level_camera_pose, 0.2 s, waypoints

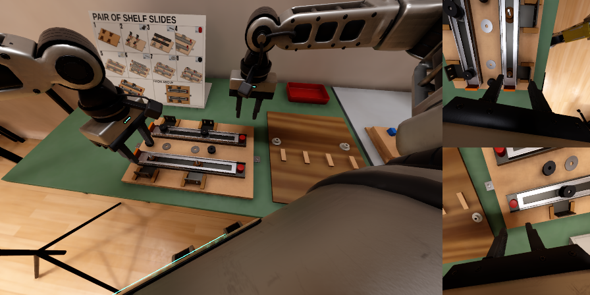R 78 309 348, 0 100 0, -99 0 13, 39. L -201 302 212, 0 100 0, -33 0 -95, 52. Base. Head -25 54. Camera 392, 0 81 58, 100 0 0
R519577337500600500401500513039 L450576303500600500467500405052 B500500500 E500500

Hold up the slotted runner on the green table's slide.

R520579337500600500401500513039 L459580305500600500480500402052
